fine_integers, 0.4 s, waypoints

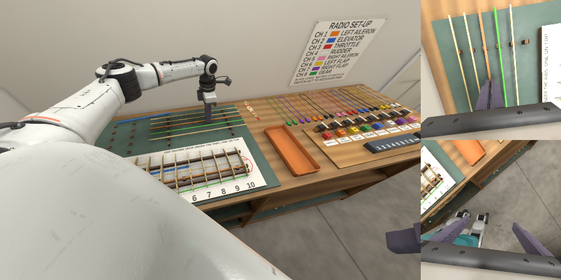R 296 -225 269, 0 0 -100, 0 -100 0, 128. L 582 363 37, -1 0 -100, -68 -73 0, 5. Base. Head 34 49. Camera 135 44 503, 55 37 -75, 56 -83 0
29639,-22465,26869,-31377,-6,-4,12800,58180,36350,3718,-29228,11458,105,499,0,0,0,5979,8492

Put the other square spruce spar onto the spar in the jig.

29638,-22464,26869,-31378,-7,-4,12800,57928,36183,6515,-29227,11460,104,46,0,-1,-2,5972,8491
